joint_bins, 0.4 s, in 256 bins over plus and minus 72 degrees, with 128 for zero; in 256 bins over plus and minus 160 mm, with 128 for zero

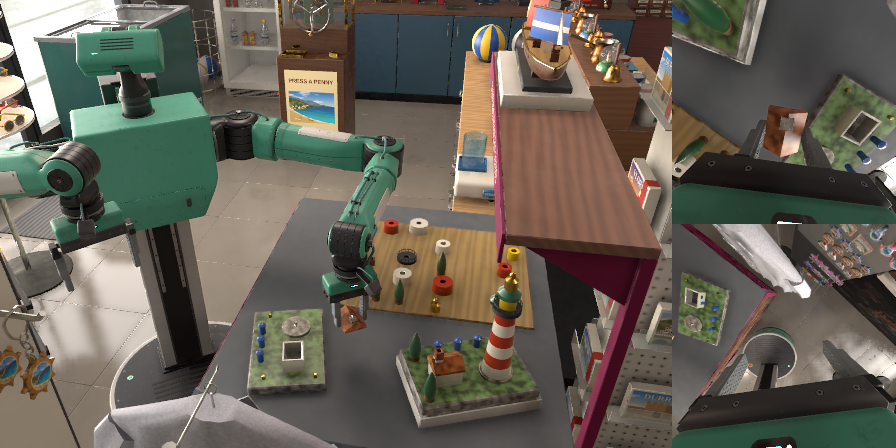R joints 118 35 -97 97 -66 96 -130, 565 -149 341, 0 1 -100, 19 -98 -1, 110. L joints 85 51 -88 93 87 -89 38, 628 319 104, 0 0 -100, -6 -100 0, 51. Torso joints 606. Base. Camera 1501 -85 954, -78 33 -53, 41 91 -2

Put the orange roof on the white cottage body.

128 128 128 128 128 128 128 255 130 112 127 129 128 127 126 96 130 128 128 128
